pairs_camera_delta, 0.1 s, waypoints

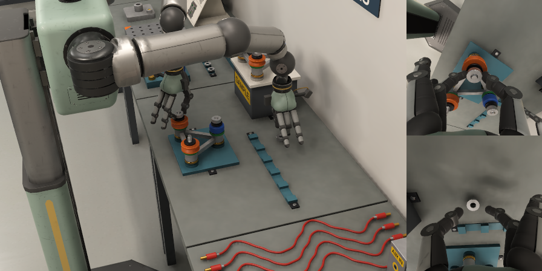R 251 -22 1837, 7 83 56, 27 52 -81, 41, tips 0 -30 145, 23 101 131, 0 29 146, -23 100 131. L -79 -74 1825, 7 83 56, 73 -42 54, 24, tips 0 22 145, 23 -85 142, 0 -20 146, -23 -81 144. Base. Camera 1067, -6 -83 -56

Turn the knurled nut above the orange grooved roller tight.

R: position x=+0 y=+0 z=+0 grip=+1 thumb thumb_x=+0 thumb_y=+0 thumb_z=+0 index index_x=+0 index_y=+3 index_z=-2 middle middle_x=+0 middle_y=+0 middle_z=+0 ring ring_x=+0 ring_y=+3 ring_z=-3 | L: position x=+0 y=-1 z=+1 rotation rx=+2.1 ry=+30.2 rz=+20.2 grip=-14 thumb thumb_x=+0 thumb_y=-16 thumb_z=-6 index index_x=+0 index_y=+1 index_z=+1 middle middle_x=+0 middle_y=+21 middle_z=-9 ring ring_x=+0 ring_y=+1 ring_z=+0 | base forward=+0 left=+0 turn_left=+0.0
